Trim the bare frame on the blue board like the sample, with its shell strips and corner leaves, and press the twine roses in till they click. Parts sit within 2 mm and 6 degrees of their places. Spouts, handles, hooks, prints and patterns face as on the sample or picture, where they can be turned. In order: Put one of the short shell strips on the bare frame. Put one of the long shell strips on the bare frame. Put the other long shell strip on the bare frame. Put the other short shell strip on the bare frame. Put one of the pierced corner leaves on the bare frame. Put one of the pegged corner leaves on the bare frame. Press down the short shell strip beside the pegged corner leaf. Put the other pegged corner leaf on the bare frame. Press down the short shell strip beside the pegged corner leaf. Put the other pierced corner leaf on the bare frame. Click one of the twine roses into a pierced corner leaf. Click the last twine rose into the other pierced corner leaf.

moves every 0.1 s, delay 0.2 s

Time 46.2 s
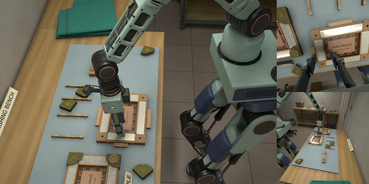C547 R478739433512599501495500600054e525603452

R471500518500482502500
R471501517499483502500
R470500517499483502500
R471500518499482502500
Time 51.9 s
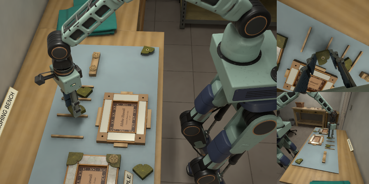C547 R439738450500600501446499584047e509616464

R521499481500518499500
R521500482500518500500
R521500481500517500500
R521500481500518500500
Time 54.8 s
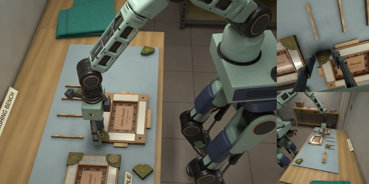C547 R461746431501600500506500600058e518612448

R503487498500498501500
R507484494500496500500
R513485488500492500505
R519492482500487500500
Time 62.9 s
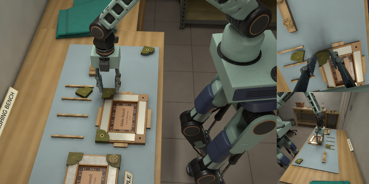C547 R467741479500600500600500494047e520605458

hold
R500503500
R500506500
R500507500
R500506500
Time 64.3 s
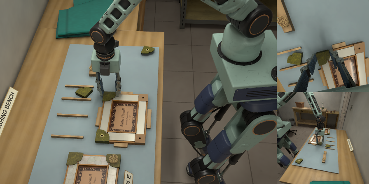C547 R467746479501600500600499494047e517608458

R500501499500500501510
R500500499
hold
R500500500
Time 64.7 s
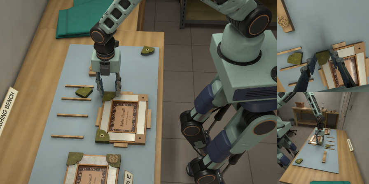C547 R467746479500600500600500494050e517608458

R500499500
R500495500
R499490500
R496486500500502500500
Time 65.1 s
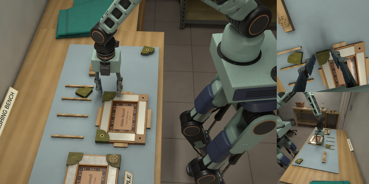C547 R467746479500600500600500494057e518607458

R490484501500505500505
R482488502500509500500
R475494502500513499500
R470498502500516499500
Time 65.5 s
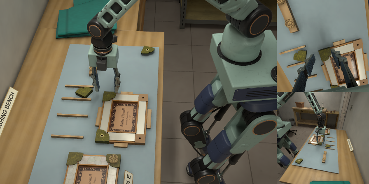C547 R463739479500600500599500486062e519606457

R468500502500516500500
R468501502500516501500
R469501502500516501500
R474503502500514500500
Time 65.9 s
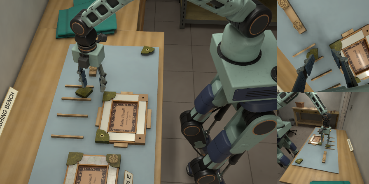C547 R451739480501600500594499466062e514612456

R480505502500510500500
R489505501500505501500
R496504500500502501500
hold
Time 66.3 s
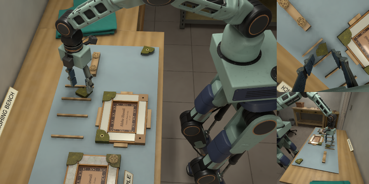C547 R440741481501600500586499448062e508621456

R500501500
hold
hold
R500505500
R500509500
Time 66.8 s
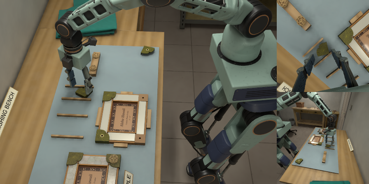C547 R440741481500600500585500448062e508622455

R499511500
R500511500
R500509500500501500500
R500505500
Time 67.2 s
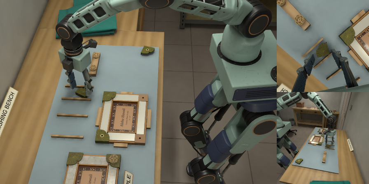C547 R440744481500600500585500448062e507624456

R500502500
hold
R500501500500500500476
R500500500
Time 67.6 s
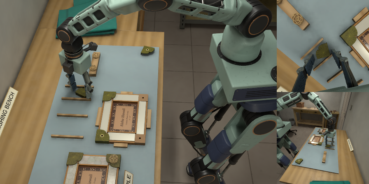C547 R440747481500600500585500447062e506625456

hold
hold
hold
hold
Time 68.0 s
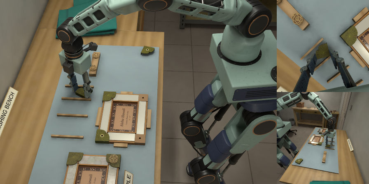C547 R440747481500600500585500447047e506625456

R500499500
R500494500
R501488500
R504482496500499500500
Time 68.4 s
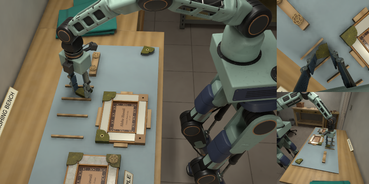C547 R440747481500600500585500447047e506625456

R509480491500497500500
R519484482501495500500
R528491472501493500500e523481481
R534496466500491499500e525482480
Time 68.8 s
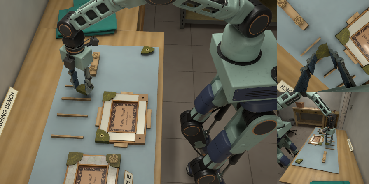C547 R443739478500600500586500450047e509619455

R537499464500491499500
R537500464500491499500
R537500463500491499500
R537500463500491499500
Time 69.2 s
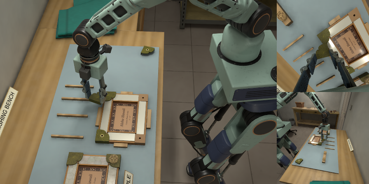C547 R458737463500600500592501461047e520611446

R537500464500491500500
R538500464500491500500
R538500463500490499500
R537500463500490499500
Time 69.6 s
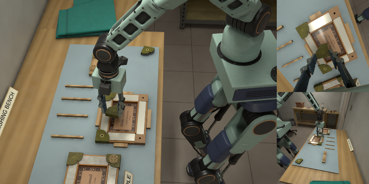C547 R474737447499600501597501475047e532604440

R536501464500491499500
R531505470499493499500
R524508477499494500500
R514509486
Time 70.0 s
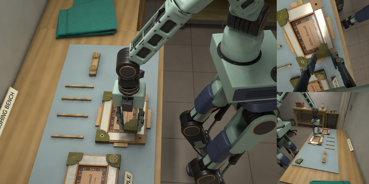C547 R490738431500600501599500489047e544600435

R506507494500499500500
R501504498
hold
hold
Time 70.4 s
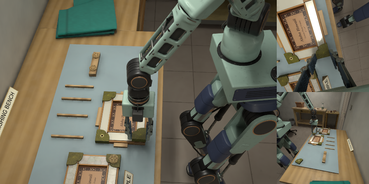C547 R495741425500600500600500493047e547600432

hold
R501504501500499499500
R501507500
R500507500
R500505500
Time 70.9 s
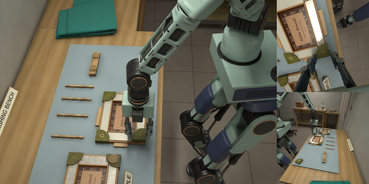C547 R495742425500600500600500494047e546601432

R500506500
R500508500
R500509500
R500508500
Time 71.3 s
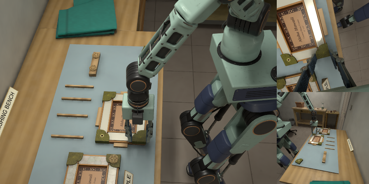C547 R495745425501600500600499494047e544602431

R500507500
hold
hold
R500504500
R500501500500500500510
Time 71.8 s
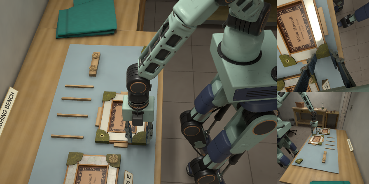C547 R495746425500600500600500494047e543603431

hold
R500500500
hold
hold
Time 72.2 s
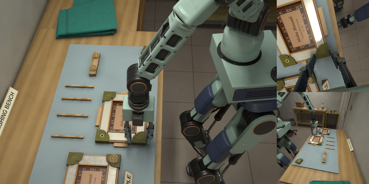C547 R495746425500600500600500494057e543603431

R500494500
R500488502
R501484510500497500500
R501484520500494499505
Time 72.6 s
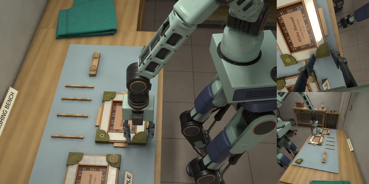C547 R495744425500600500600500494057e544603432

R500489534500489499500
R501496545500485500500
R502499551500484500500
R502500552500484500500
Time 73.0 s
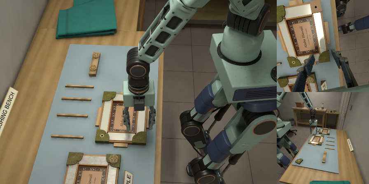C547 R496739437501600500600499507062e545597439

R502500553501483500500
R502500553501483500500
R502500553500483500500
R502500553500483499500
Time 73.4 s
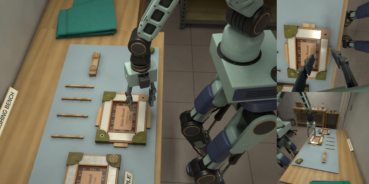C547 R497739460500600500595500532062e539592453

R501500553501483500500
R501501552501484500500
R502501553501484500500
R502500553500483500500
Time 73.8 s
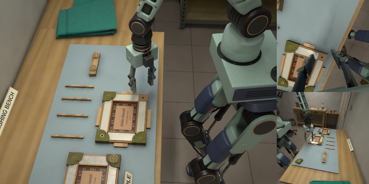C547 R498739483500600500584500555062e535590470

R502500553500483500500
R502500554501483500500
R502500553501483500500
R502500552501483500500
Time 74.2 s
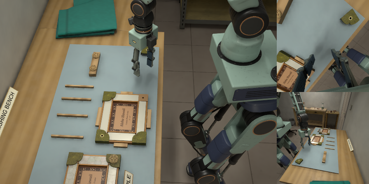C547 R500739510500600499564500577062e533590490

R502500553501483500500
R502501551501484500500e499507528
R502502545500486500500e498508525
R501504535500489500500e498508521
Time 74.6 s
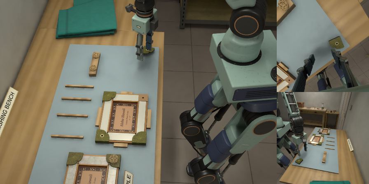C547 R501739533500600500542500591062e533592504

R500505521501494500500e498506514
R500505508501497500500
R500503502
R500501500
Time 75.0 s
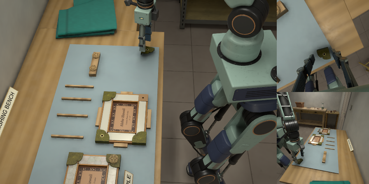C547 R502741543501600499532500595062e533595511

hold
hold
R500505500
R500509500500501500500
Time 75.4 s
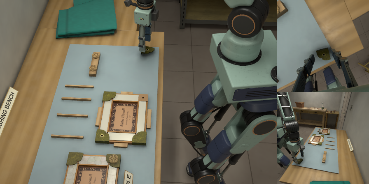C547 R502741543501600500532500595062e532595512

R500511500
R500510500
R500508499
R499505500
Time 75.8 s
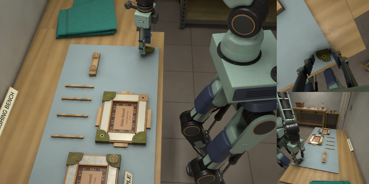C547 R502745543501600500532500595062e530597513

R500503500
R500501500
hold
R500500500500500500479
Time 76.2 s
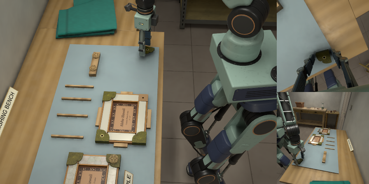C547 R502747543501600500532500595062e529599514

hold
hold
hold
hold
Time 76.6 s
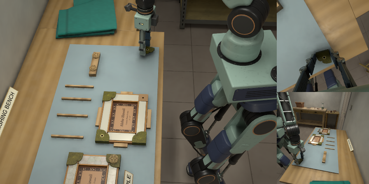C547 R502747543501600500532500595048e529599514

hold
R500499500500500500493
R500493500
R500487499
R500481495500502500500
R500480490500506500500
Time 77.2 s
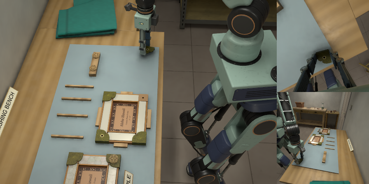C547 R502746543501600500532500595047e530598514

R499485482500511500500
R499492474500515500500
R500497469500517499500
R500499467500519499500
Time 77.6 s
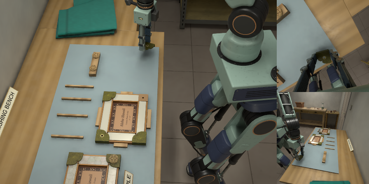C547 R501738538500600500541500591047e534593507

R499500467500519500500
R499500467499519500500
R499500467499518500500
R499501467500518500500
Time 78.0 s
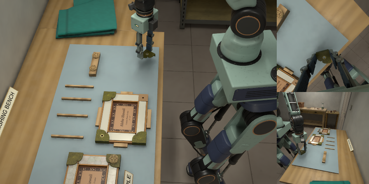C547 R501737522501600500568499574047e533590494

R500501466500519500500
R499500466499519500500
R499499467499519500500
R499500467500519500500
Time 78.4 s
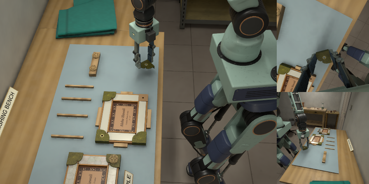C547 R500738509501600500584499555047e533590486

R500500467500519500500
R500500466500519500500
R499500467499519500500
R499501467499518500500
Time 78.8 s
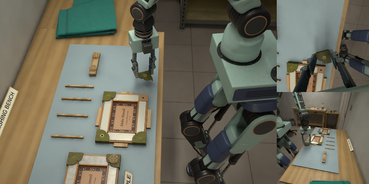C547 R500738495501600500596499528047e534589475

R500504472500516500500
R500507477500513500500
R500509486500508500500
R499508495500504500500
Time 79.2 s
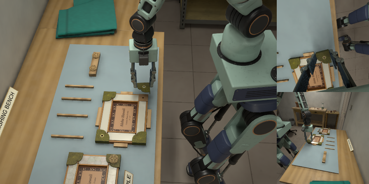C547 R499739480501600500600499498047e535591463

R500504499
hold
hold
hold
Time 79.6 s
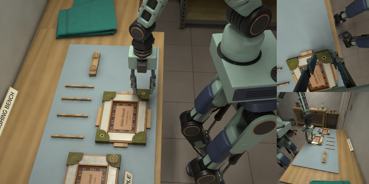C547 R499741477501600500600499493047e534592462

R499505499
R499510499500499500500
R499510500
R499507499
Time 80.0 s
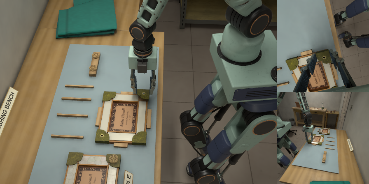C547 R499742477501600500600499493047e533593462

R499505499
R499504499
hold
hold
